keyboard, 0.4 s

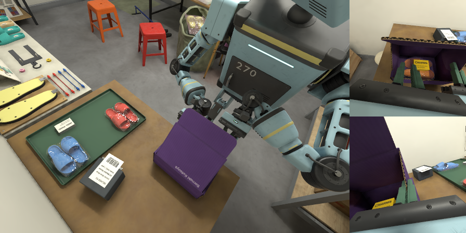R 79 600 344, -67 -1 -74, -74 5 67, 2. L 245 545 268, -50 61 -62, -71 12 69, 17. Base. Camera 1498, 10 81 58, 99 -12 0

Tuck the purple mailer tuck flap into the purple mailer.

R> x2 L> a23 r39 w47 k4 e21 l25 x9
